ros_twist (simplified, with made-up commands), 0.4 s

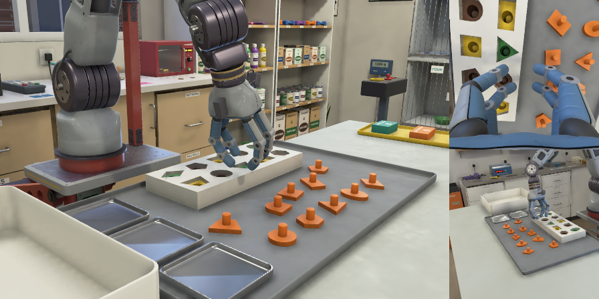R 767 41 81, 2 29 -96, 99 15 7, 40, tips 18 -33 146, 18 23 147, -18 22 147, -18 -22 147. Base. Camera 1270 -583 318, -64 72 -27, 74 67 1

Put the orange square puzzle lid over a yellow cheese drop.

twist: {linear: {x: 0.065, y: 0.023, z: 0.005}, angular: {x: -0.23, y: 0.01, z: 0.01}}
gripper: {position: 0.025}
thumb: {thumb_x: 0.000, thumb_y: 0.009, thumb_z: -0.001}
index: {index_x: 0.000, index_y: -0.015, index_z: -0.004}
middle: {middle_x: 0.000, middle_y: -0.014, middle_z: -0.004}
ring: {ring_x: 0.000, ring_y: 0.013, ring_z: -0.004}
cmd_vel: {linear: {x: 0.000, y: 0.000}, angular: {z: 0.000}}
